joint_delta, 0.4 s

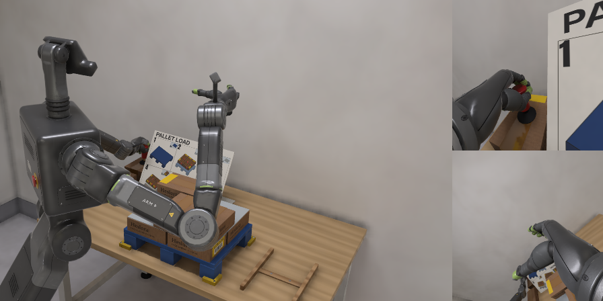R joints 60 52 -22 121 -96 49 -82, 433 -115 1392, 3 100 -3, 100 -3 -2, 96, tips 15 -12 123, 21 106 124, 4 106 125, -13 107 122, -28 104 102. L joints 34 62 -67 61 -25 -39 154, 523 647 843, 63 18 -75, -32 -82 -47, 0, tips 21 -58 115, 24 -66 123, 6 -72 124, -9 -29 81, -18 -32 68. Torso joints 371. Base. Camera -277 -1340 1832, 48 77 -41, 86 -51 5

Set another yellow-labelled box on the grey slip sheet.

R498502502501503499499500t500500500 L506554513589544467446500t493480484i497518494m499517493r499494509l499500500 B500500500
